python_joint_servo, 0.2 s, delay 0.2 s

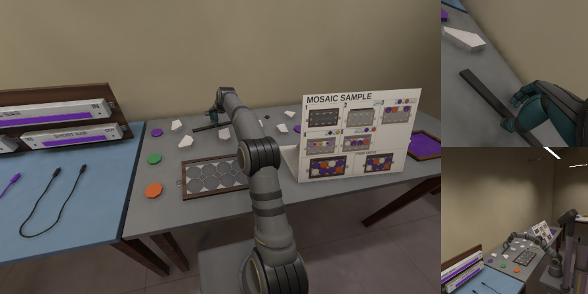R joints 1 42 2 54 6 48 -11, 674 32 877, 0 1 -100, 99 16 0, 31, tips 12 17 104, 18 61 105, 4 62 105. Torso joints 368. Base. Head -12 44. Camera 21 142 1344, 70 -15 -69, -21 -98 0
arm.servo_j([0.018, 0.726, 0.040, 0.945, 0.098, 0.833, -0.197])
arm.gripper.move(0.031)
arm.move_thumb(0.012, 0.017, 0.104)
arm.move_index(0.018, 0.061, 0.105)
arm.move_middle(0.004, 0.062, 0.105)
torso.move(0.368)
base.move(0.000, 0.000, 0.000)
head.move(-0.211, 0.766)

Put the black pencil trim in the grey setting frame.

arm.servo_j([0.022, 0.729, 0.043, 0.985, 0.101, 0.790, -0.205])
arm.gripper.move(0.017)
arm.move_thumb(0.012, 0.025, 0.104)
arm.move_index(0.018, 0.054, 0.105)
arm.move_middle(0.004, 0.053, 0.105)
